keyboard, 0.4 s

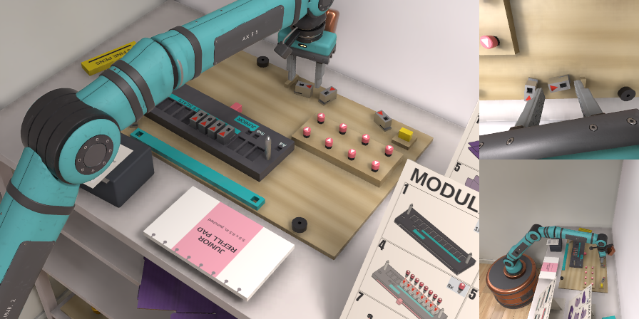R 133 941 1176, 3 100 6, -90 0 43, 49. Camera 1820, -1 71 70, 100 1 0

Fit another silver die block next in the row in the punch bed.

> d1 f17 w1
